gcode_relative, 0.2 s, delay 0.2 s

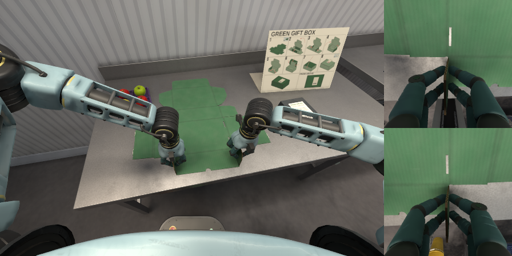R 386 -180 45, 0 0 -100, 13 -99 0, 0, tips 19 -8 132, 19 9 132, -19 9 132, -19 -8 132. L 353 67 45, 0 0 -100, 13 -99 0, 1, tips 19 7 132, 19 -10 132, -19 -10 132, -19 7 132. Base. Head 0 54. Camera 127 -1 561, 58 0 -81, 0 -100 0

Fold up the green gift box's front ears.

T1 G91 G1 X-9.8 Y15.1 Z0.8 A-0.1 B0.0 C-1.4 S0.0
T1 M100 (thumb) 0.0 11.9 -7.4
T1 M100 (index) 0.0 -16.5 -13.4
T1 M100 (middle) 0.0 -16.4 -13.4
T1 M100 (ring) 0.0 16.9 -13.6
T2 G91 G1 X-2.8 Y14.7 Z0.5 A0.0 B0.0 C-1.8 S0.0
T2 M100 (thumb) 0.0 -6.6 -4.4
T2 M100 (index) 0.0 10.4 -9.6
T2 M100 (middle) 0.0 11.2 -8.8
T2 M100 (ring) 0.0 -11.2 -9.8
